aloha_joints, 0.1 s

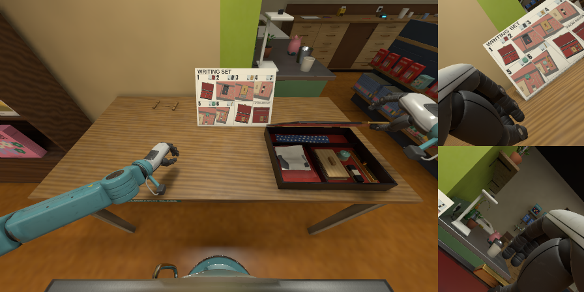R joints -12 57 35 124 44 -41 23, 497 -462 1099, 66 -3 -75, 75 -4 66, 40, tips 15 17 125, 21 72 126, 4 72 125. L joints 32 56 -57 125 -11 -46 79, 492 174 906, 46 -25 -85, -85 13 -50, 4, tips 15 -37 124, 21 -57 126, 4 -56 125. Torso joints 311. Base. Head 0 49. Camera 145 0 1364, 66 0 -75, 0 -100 0
[0.552, 0.982, -0.995, 2.189, -0.193, -0.795, 1.384, 0.04, 0.015, -0.037, 0.124, 0.021, -0.057, 0.126, 0.004, -0.056, 0.125, -0.216, 1.000, 0.618, 2.171, 0.776, -0.721, 0.402, 0.42, 0.015, 0.017, 0.125, 0.021, 0.072, 0.126, 0.004, 0.072, 0.125, 0.311, 0.000, 0.000, 0.000, 0.001, 0.849]

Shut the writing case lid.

[0.552, 0.982, -0.994, 2.190, -0.193, -0.796, 1.384, 0.04, 0.015, -0.037, 0.124, 0.021, -0.056, 0.125, 0.004, -0.057, 0.125, -0.311, 0.910, 0.680, 2.218, 0.782, -0.684, 0.338, 0.39, 0.015, 0.020, 0.125, 0.021, 0.072, 0.126, 0.004, 0.072, 0.126, 0.311, 0.000, 0.000, 0.000, 0.001, 0.849]
